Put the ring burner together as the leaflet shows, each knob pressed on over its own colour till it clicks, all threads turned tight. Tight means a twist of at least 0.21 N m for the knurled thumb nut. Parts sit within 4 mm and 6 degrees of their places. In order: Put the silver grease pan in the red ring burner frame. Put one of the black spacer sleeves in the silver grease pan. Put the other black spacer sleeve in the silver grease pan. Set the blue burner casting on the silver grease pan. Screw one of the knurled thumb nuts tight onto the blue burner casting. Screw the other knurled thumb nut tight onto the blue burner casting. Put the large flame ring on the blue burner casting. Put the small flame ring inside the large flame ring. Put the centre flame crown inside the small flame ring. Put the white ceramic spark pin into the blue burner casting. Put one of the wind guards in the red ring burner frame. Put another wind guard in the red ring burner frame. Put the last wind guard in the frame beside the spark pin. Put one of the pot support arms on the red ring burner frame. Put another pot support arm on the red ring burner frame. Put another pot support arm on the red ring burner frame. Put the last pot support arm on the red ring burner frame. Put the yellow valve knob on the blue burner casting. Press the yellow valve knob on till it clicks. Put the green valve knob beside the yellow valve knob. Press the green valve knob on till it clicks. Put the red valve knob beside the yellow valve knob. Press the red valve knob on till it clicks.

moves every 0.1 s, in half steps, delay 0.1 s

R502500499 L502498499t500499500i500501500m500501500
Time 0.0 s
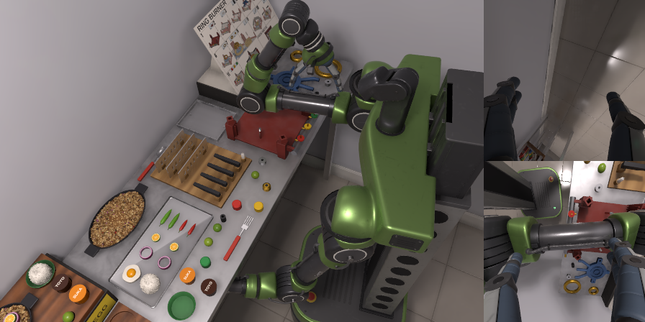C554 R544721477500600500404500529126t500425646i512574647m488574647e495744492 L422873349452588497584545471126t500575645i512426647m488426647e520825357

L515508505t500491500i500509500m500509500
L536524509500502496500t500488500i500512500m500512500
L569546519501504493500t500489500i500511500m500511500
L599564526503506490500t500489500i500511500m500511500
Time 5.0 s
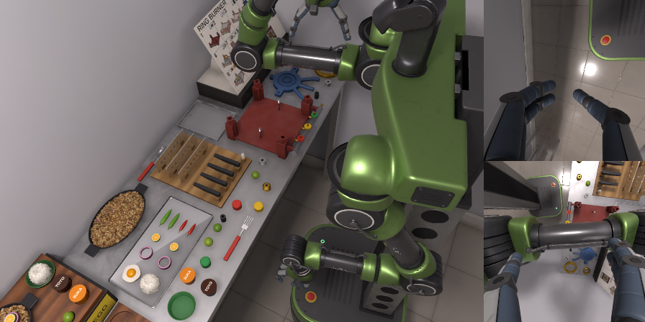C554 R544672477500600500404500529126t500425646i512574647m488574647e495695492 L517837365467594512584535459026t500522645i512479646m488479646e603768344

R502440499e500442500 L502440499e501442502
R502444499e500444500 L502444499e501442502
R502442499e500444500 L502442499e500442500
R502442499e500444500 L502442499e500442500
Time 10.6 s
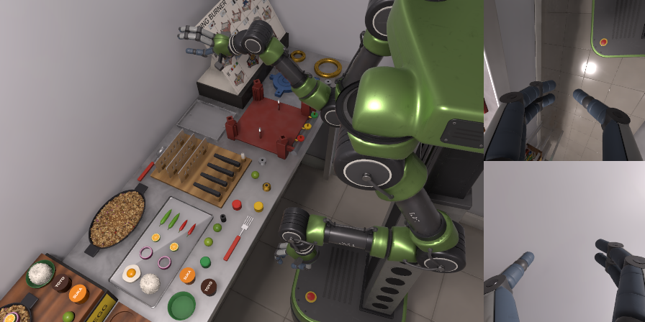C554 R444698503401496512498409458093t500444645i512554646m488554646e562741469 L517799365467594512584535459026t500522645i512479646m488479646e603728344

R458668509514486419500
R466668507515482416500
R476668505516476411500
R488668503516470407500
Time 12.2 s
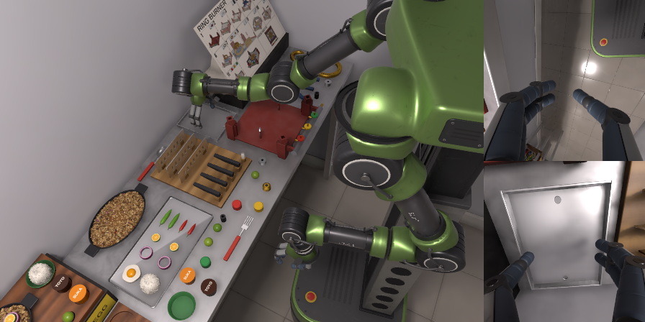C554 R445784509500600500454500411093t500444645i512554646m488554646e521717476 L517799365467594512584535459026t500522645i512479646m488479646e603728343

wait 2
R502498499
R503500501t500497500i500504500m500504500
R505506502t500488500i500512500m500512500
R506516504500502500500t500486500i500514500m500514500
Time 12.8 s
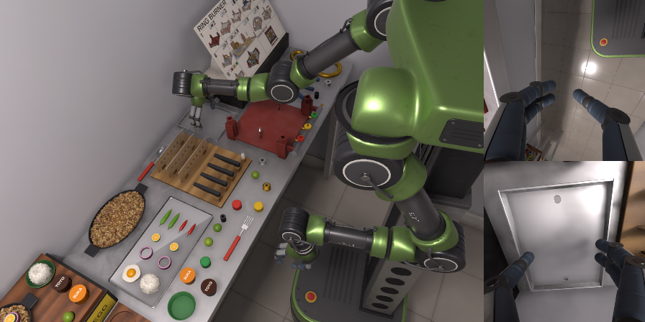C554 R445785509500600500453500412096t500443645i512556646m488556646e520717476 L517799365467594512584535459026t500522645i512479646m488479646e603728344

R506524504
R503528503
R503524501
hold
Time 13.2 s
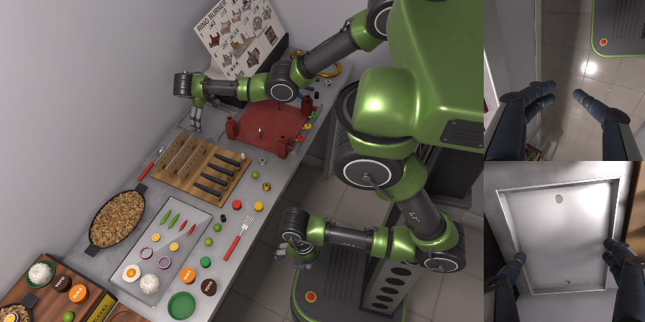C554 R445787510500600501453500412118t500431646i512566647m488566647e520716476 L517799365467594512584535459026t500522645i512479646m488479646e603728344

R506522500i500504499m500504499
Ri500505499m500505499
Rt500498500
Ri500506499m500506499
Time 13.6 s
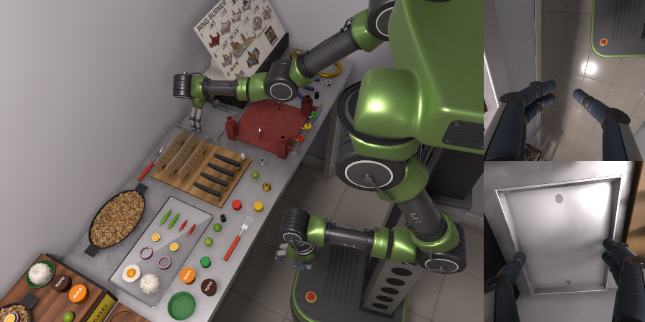C554 R445787510500600502453501412117t500432646i512566647m488566647e519716476 L517799364467593512584535459026t500522645i512479646m488479646e603728344

hold
Rt500497499i500507498m500506498
Rt500496499m500507498
R506518500i500508498
R506504500t500495499i500508497m500508497
R506484498i500509497
R506448498m500508497
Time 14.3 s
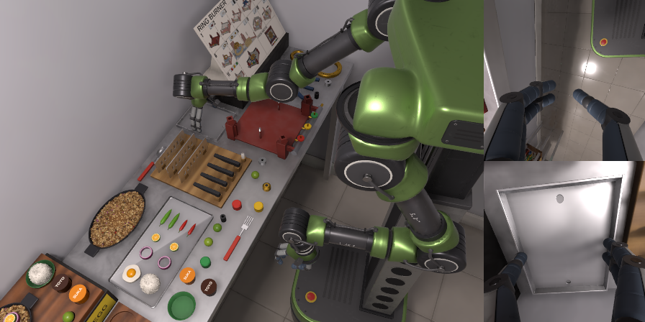C554 R445787510501600502453502412119t500431646i512568647m488568647e519716476 L517799365467594512584535459026t500522645i512479646m488479646e603728344

R504408498t500495498i500508497
R504378498t500500499i500500499m500499500
R506368498501498502500t500502500i500496501m500496501
R506368489501490502500t500503501i500495502m500495502
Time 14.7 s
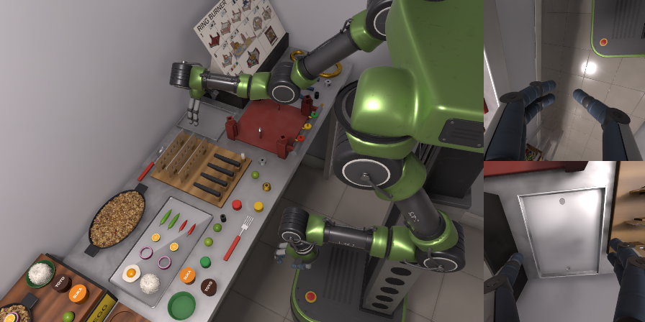C554 R445774510500600500453500412126t500428645i512573645m488573645e521718476 L517799365467594512584535459026t500522645i512479646m488479646e603728344

R510370477501476502500
R526390448500452500500i500498501
R545416419499428498500
R560448398501410497500i500499500
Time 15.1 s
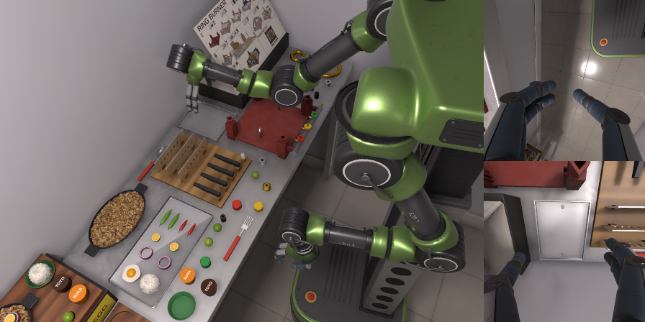C554 R447754505499600500467500405122t500430646i512570647m488569647e523720474 L517799365467594512584535459026t500522645i512479646m488479646e603728343

R564472387501398497500
R564488383501394497500
R562496384502392499500
R561500384500390500500
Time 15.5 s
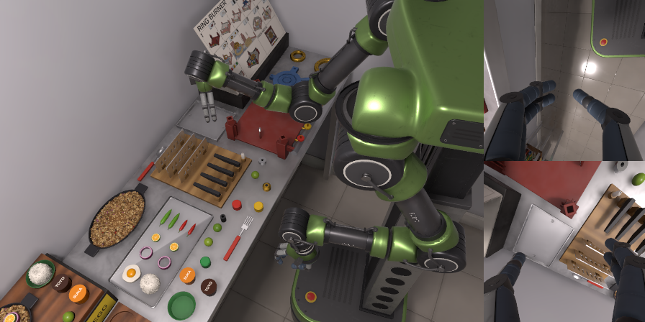C554 R457749485500600500528500404121t500430646i512569647m488569647e540732465 L517799365467594512584535459026t500522645i512479646m488479646e603728343

R561500386500392500500
R561504386500392500500
R557510392500398500500
R543518420500424500500
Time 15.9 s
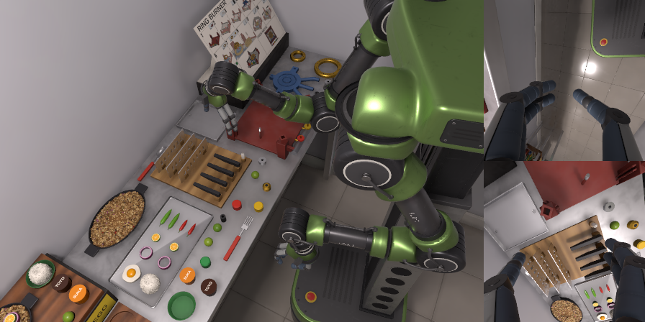C554 R467750467500600501577500436121t500430646i512569647m488569647e554739461 L517799365467594512584535459026t500522645i512479646m488479646e603728344

R526522453498456501500
R513516479498480501500
R506510493
hold
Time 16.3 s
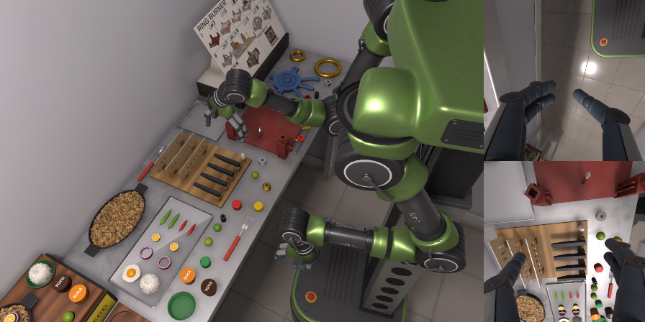C554 R470753461500600500588500453121t500430646i512569647m488569647e560741460 L517799365467594512584535459026t500522645i512479646m488479646e603728344

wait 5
R504498500
hold
hold
hold
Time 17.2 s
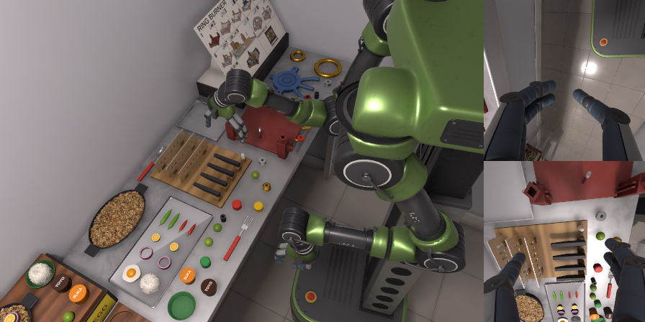C554 R470753461500600500588500453121t500430646i512569647m488569647e560741460 L517799365467594512584535459026t500522645i512479646m488479646e603728344

hold
B498497500
B494488500
B487476500
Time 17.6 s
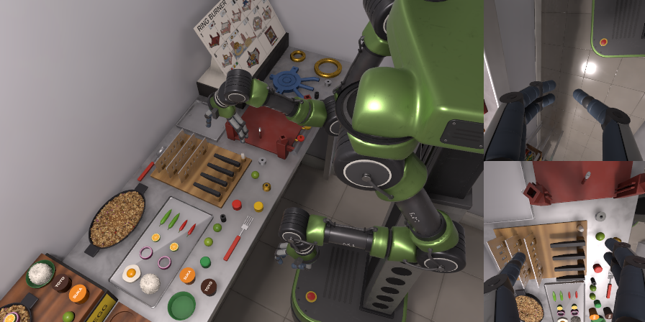C554 R471753462500600500588500453121t500430646i512569647m488569647e561741461 L517799365467594512584535459026t500522645i512479646m488479646e603728344

R508498508 B481464500
B476455500
B473449500
B472447500
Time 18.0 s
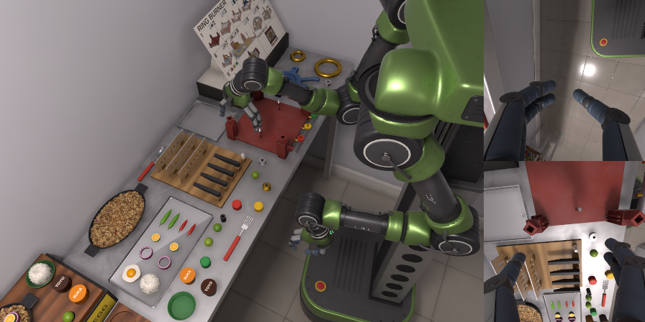C554 R487753478500600500588500453121t500430646i512569647m488569647e577741477 L533799381467594512584535459026t500522645i512479646m488479646e619728359

B473448500
B476454500
B480462500
B485472500
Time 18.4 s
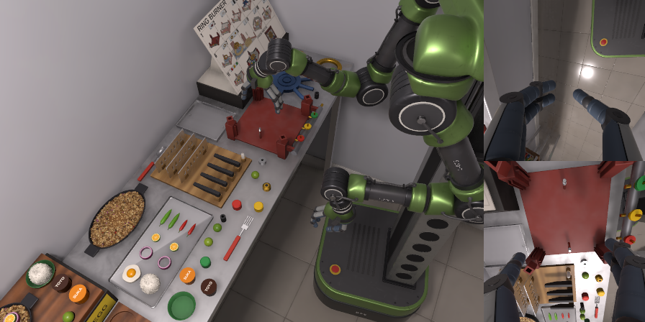C554 R503753495499600499588500453121t500430646i512569647m488569647e593741493 L550799398466593511584535459026t500522645i512479646m488479646e635728376

B491484500
hold
L496502495502500499500
hold
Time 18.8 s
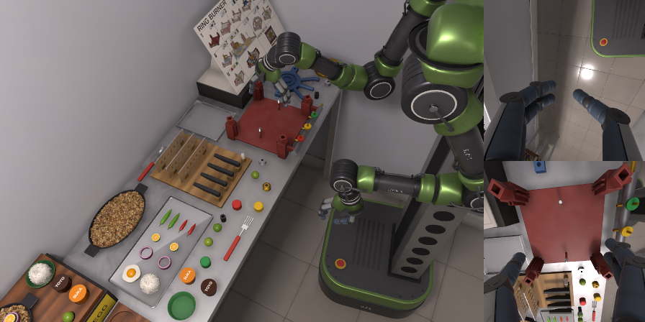C554 R507753498499600500588500453121t500430646i512569647m488569647e596741497 L553799401466593512584535459026t500522645i512479646m488479646e639728380

L500500500
hold
hold
R505498502500500500500
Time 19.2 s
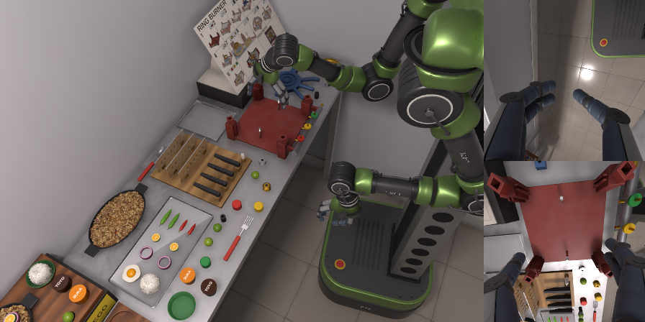C554 R506753498500600500588500453121t500430646i512569647m488569647e596741496 L553799401467593512584535459026t500522645i512479646m488479646e639728380

hold
hold
R502536499
R505570502
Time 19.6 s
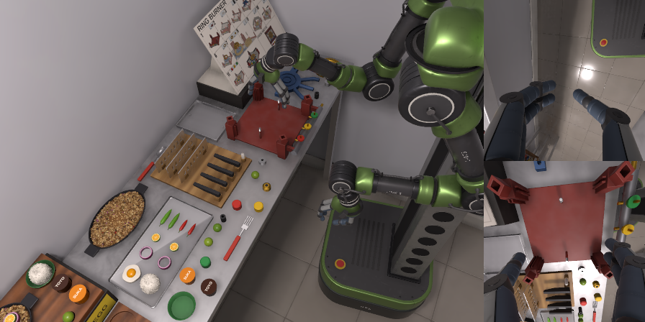C554 R506753498500600500588500453121t500430646i512569647m488569647e596741496 L553799401467593512584535459026t500522645i512479646m488479646e639728380

R509588505
R507580506
R506554504
R503528501
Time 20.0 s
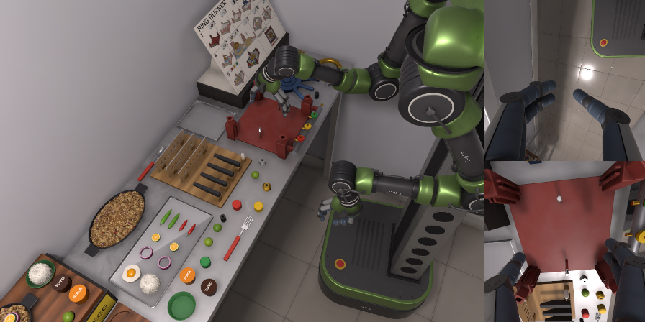C554 R507767498500600500588500453121t500430646i512569647m488569647e602742497 L553799401467593512584535459026t500522645i512479646m488479646e639728380

hold
hold
hold
hold
R501452513t500508500i500492500m500492500
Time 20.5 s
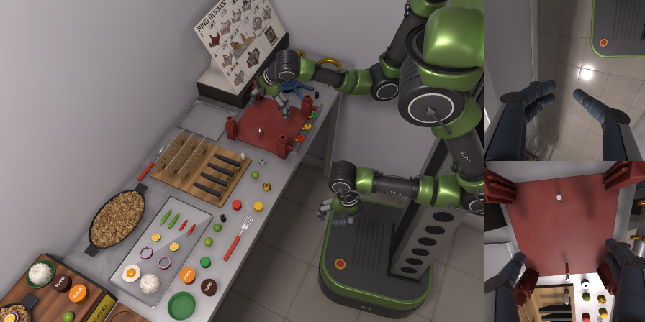C554 R507768498500600500588500453121t500430646i512569647m488569647e603742497 L553799401467593512584535459026t500522645i512479646m488479646e639728380

R501414523t500512500i500488500m500489500
R501414523t500511500i500489500m500489500
Rt500504500i500497500m500498500
Rt500519501i500485501m500485501
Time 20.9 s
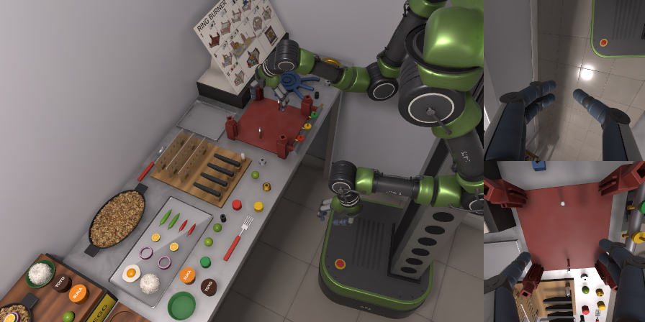C554 R506758501500600500588500453099t500441646i512558647m488558647e599741497 L553799401467593512584535459026t500522645i512479646m488479646e639728380

R503492501t500503500i500498500m500498500
Rt500519500i500485501m500485501
Rt500493499i500504499m500504499
hold
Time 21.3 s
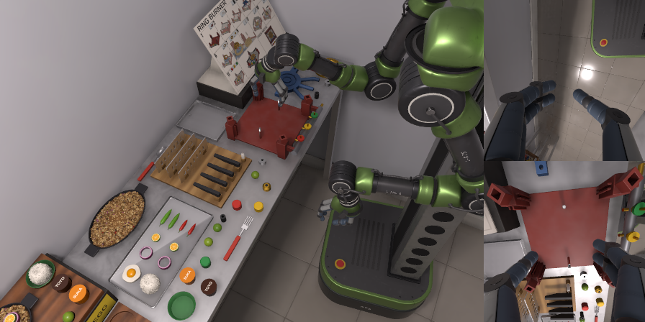C554 R507756502500600500588500453078t500454647i512549648m488549648e598741497 L553799401467593512584535459026t500522645i512479646m488479646e639728380

B503506500
B509518500
B516531500
Ri500501500 B522541500
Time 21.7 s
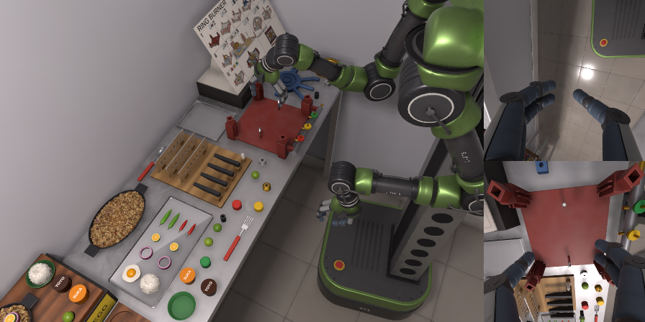C554 R504756499499600499588500453093t500444646i512554647m488555647e593741492 L550798398466593512584536459026t500522645i512479646m488479646e634728374

B526548500
B528553500
B529553500
B527550500
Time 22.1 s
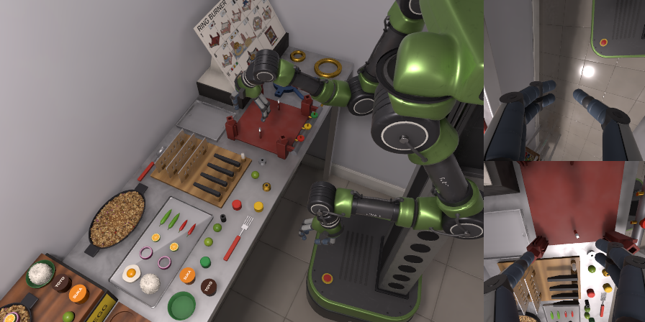C554 R485756480500600500588500453093t500444646i512555647m488555647e575741474 L531799379467594512584535459026t500522645i512479646m488479646e616728356

B524544500
B519536500
B513525500
B507513500
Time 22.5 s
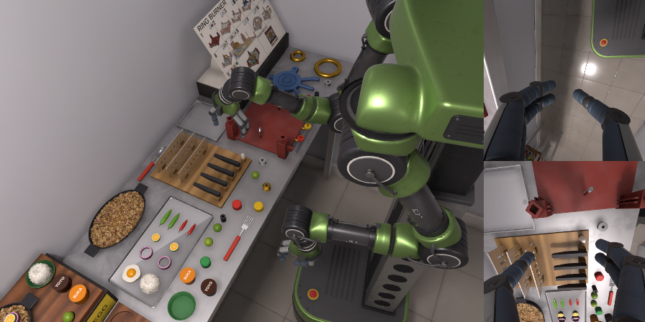C554 R472756466500600500588500453093t500444646i512555647m488555647e564741463 L518799366467594512584535459026t500522645i512479646m488479646e605728345

hold
hold
hold
hold
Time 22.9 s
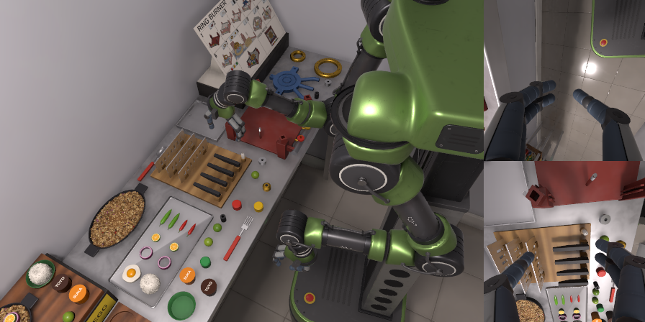C554 R470756465500600500588500453093t500444646i512555647m488555647e561741460 L516799364467593512584535459026t500522645i512479646m488479646e602728342

hold
hold
hold
hold
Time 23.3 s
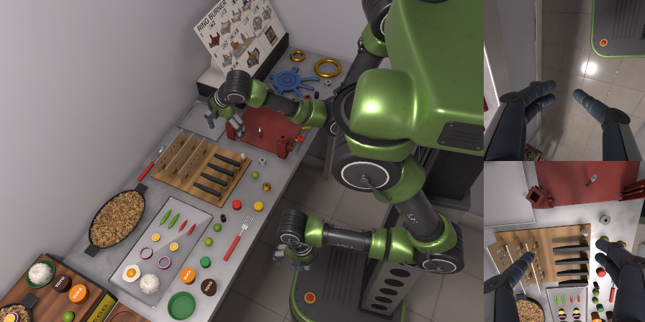C554 R469756464500600500588500453093t500444646i512555647m488555647e561741460 L515799363467593512584535459026t500522645i512479646m488479646e602728343

hold
R493508520500518500500
R479520539500540500500
R462534565500566500500
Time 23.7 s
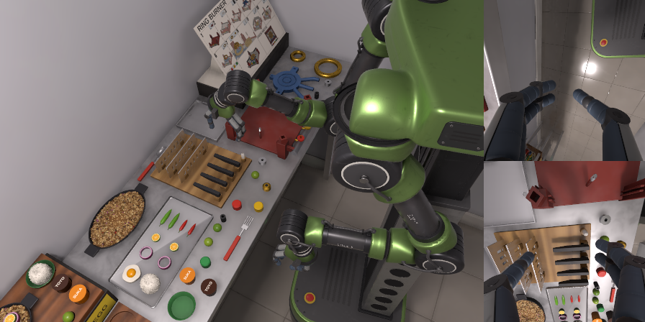C554 R469757466500600500586500449093t500444646i512555647m488555647e560741460 L516799364467593512584535459026t500522645i512479646m488479646e602728343

R451546587500588500500
R444552601500600500500
R443556608501606502500
R442556610503608501500
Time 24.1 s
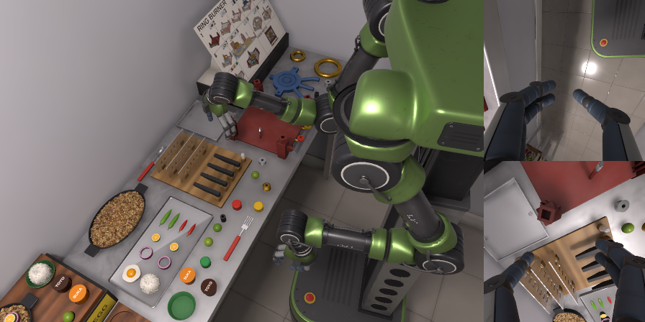C554 R462763476500600499560499420093t500444646i512555647m488555647e553739462 L516799364467593512584535459026t500522645i512479646m488479646e602728343

R442556610503610501500
R441554609503610501500
R443554608503608501500
R447560597503598501500
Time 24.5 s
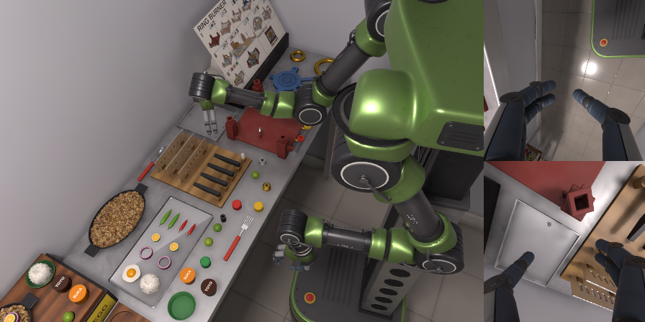C554 R452772494500600499504499400093t500444646i512555647m488555647e537732467 L515799364467593512584535459026t500522645i512479646m488479646e602728343

R457564585502584499500
R473558556500556500500
R489544531
R500526511501512502500
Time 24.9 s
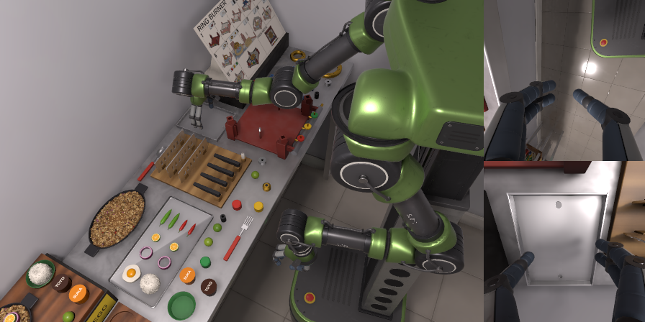C554 R444783508500600499456500410093t500444646i512555647m488555647e520718475 L515799364467594512584535459026t500522645i512479646m488479646e602728343

hold
hold
R502500499
hold
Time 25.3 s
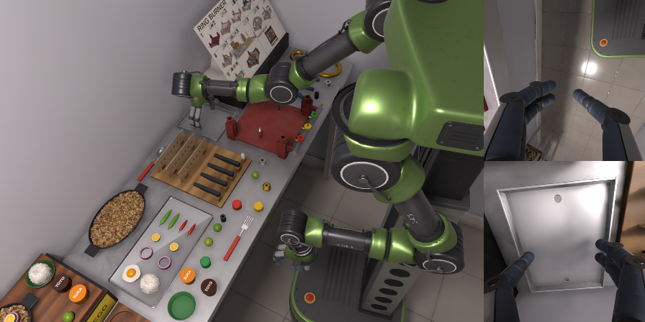C554 R444786509500600500453500412093t500444646i512555647m488555647e520718475 L516799364467593512584535459026t500522645i512479646m488479646e602728343

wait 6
R502498499
hold
hold
R504508500
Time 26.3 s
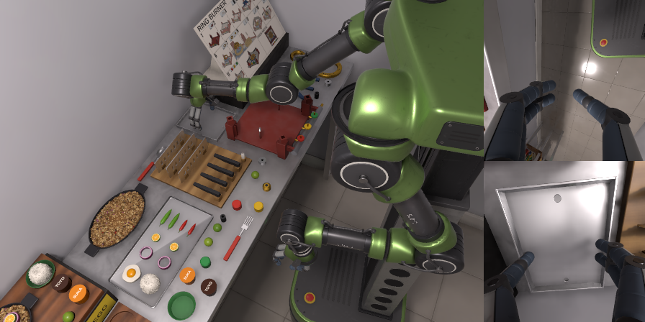C554 R444786509500600500453500412093t500444646i512555647m488555647e520718475 L516799364467593512584535459026t500522645i512479646m488479646e602728343

R507516501499502498500
R507522501
R504520500
R503514501
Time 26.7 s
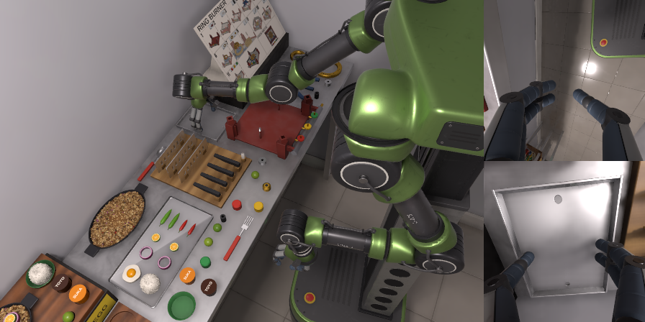C554 R445788509500600500452500412093t500444646i512555647m488555647e519717476 L516799364467593512584535459026t500522645i512479646m488479646e602728343

hold
hold
hold
hold
Rt500490500i500510500m500509500
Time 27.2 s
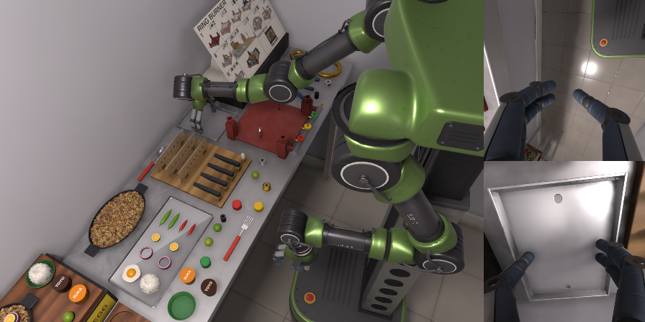C554 R445789509500600499452500412094t500444646i512555647m488555647e519717476 L516799364467593512584535459026t500522645i512479646m488479646e602728343

Rt500483499i500517499m500517499
Rt500484499i500519499m500518499
Ri500509499m500514498
Rt500490497m500512497
